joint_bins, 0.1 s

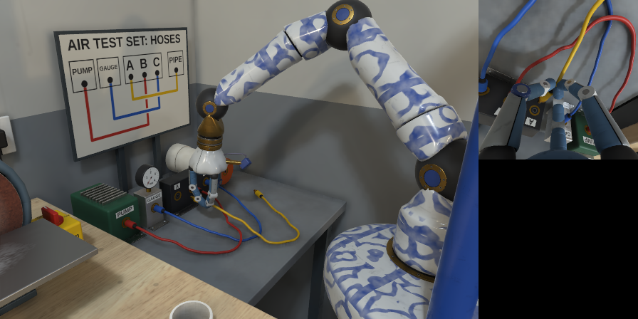R joints 0 43 40 97 -36 48 -62, 514 242 65, 8 5 -100, -44 90 1, 0, tips 0 -13 147, 6 3 147, -3 2 148. Torso joints 522. Base. Camera -265 607 506, 80 -48 -36, -51 -86 1

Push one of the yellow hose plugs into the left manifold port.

127 131 127 125 127 129 128 99 128 128 128 128 128 128 128 128 128 128 128 128 128
